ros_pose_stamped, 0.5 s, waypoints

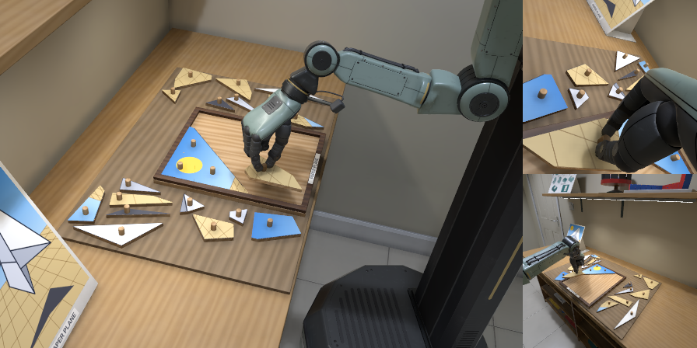R 482 5 93, 0 0 -100, 91 42 0, 0, tips 20 43 149, 21 70 150, 8 53 80, -14 50 72. Base. Camera 624 994 895, -11 -76 -64, -99 7 8
pose: {position: {x: 0.4821, y: 0.0051, z: 0.0929}, orientation: {x: 0.539, y: 0.842, z: 0.001, w: 0.001}}
gripper: {position: 0.0000}
thumb: {thumb_x: 0.0196, thumb_y: 0.0431, thumb_z: 0.1488}
index: {index_x: 0.0214, index_y: 0.0700, index_z: 0.1502}
middle: {middle_x: 0.0084, middle_y: 0.0531, middle_z: 0.0802}
ring: {ring_x: -0.0136, ring_y: 0.0495, ring_z: 0.0718}
base: {forward: 0.0000, left: 0.0000, turn_left: 0.000}

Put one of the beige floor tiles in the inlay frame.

pose: {position: {x: 0.4821, y: 0.0029, z: 0.0621}, orientation: {x: 0.539, y: 0.842, z: 0.002, w: 0.000}}
thumb: {thumb_x: 0.0204, thumb_y: 0.0494, thumb_z: 0.1472}
index: {index_x: 0.0223, index_y: 0.0639, index_z: 0.1485}
middle: {middle_x: 0.0083, middle_y: 0.0531, middle_z: 0.0800}
ring: {ring_x: -0.0136, ring_y: 0.0496, ring_z: 0.0717}
base: {forward: 0.0003, left: 0.0000, turn_left: 0.001}
